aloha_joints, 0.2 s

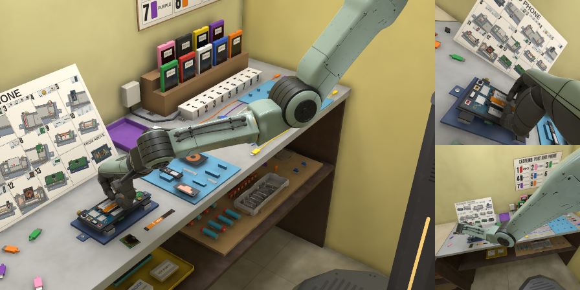R joints -58 33 55 -42 -75 75, 540 492 32, 10 -3 -99, 98 -19 11, 2, tips 22 41 128, 24 72 131, 8 53 89, -13 49 80. Torso joints 682. Camera -282 1248 874, 48 -70 -52, -82 -57 1
[-1.014, 0.572, 0.969, -0.725, -1.304, 1.313, 0.02, 0.022, 0.041, 0.128, 0.024, 0.072, 0.131, 0.008, 0.053, 0.089, -0.013, 0.049, 0.080, 0.682]

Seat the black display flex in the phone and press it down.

[-1.015, 0.577, 0.929, -0.729, -1.277, 1.338, 0.02, 0.022, 0.040, 0.129, 0.024, 0.073, 0.131, 0.008, 0.053, 0.089, -0.013, 0.049, 0.079, 0.682]
